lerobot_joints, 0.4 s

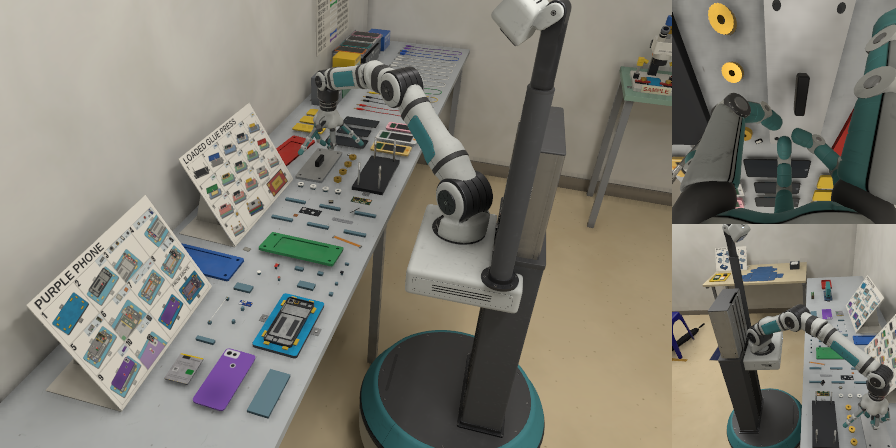R joints 41 49 61 0 69 13, 576 -454 71, 0 0 -100, 58 -82 0, 18, tips 0 -17 133, 113 -37 129, 10 14 133, -10 14 133, -113 -37 129. Torso joints 521. Base. Camera 19 1341 1033, 23 -79 -57, -96 -29 1
{"j1.pos": 41.4, "j2.pos": 49.4, "j3.pos": 61.2, "j4.pos": 0.0, "j5.pos": 69.2, "j6.pos": 13.3, "grip.pos": 11, "thumb_x.pos": 0.0, "thumb_y.pos": -17.0, "thumb_z.pos": 132.6, "index_x.pos": 113.0, "index_y.pos": -36.6, "index_z.pos": 129.0, "middle_x.pos": 10.1, "middle_y.pos": 13.7, "middle_z.pos": 132.7, "ring_x.pos": -9.7, "ring_y.pos": 14.3, "ring_z.pos": 132.8, "little_x.pos": -112.9, "little_y.pos": -36.6, "little_z.pos": 129.0, "t1.pos": 521.3, "forward.pos": 0.0, "left.pos": 0.0, "turn_left.pos": 0.0}

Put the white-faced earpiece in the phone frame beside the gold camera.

{"j1.pos": 44.4, "j2.pos": 56.8, "j3.pos": 47.9, "j4.pos": 0.0, "j5.pos": 75.0, "j6.pos": 10.3, "grip.pos": 11, "thumb_x.pos": 0.0, "thumb_y.pos": -17.2, "thumb_z.pos": 132.6, "index_x.pos": 113.0, "index_y.pos": -36.5, "index_z.pos": 128.9, "middle_x.pos": 10.1, "middle_y.pos": 13.6, "middle_z.pos": 132.7, "ring_x.pos": -9.6, "ring_y.pos": 14.2, "ring_z.pos": 132.9, "little_x.pos": -113.1, "little_y.pos": -36.5, "little_z.pos": 128.9, "t1.pos": 521.3, "forward.pos": 0.0, "left.pos": 0.0, "turn_left.pos": 0.0}
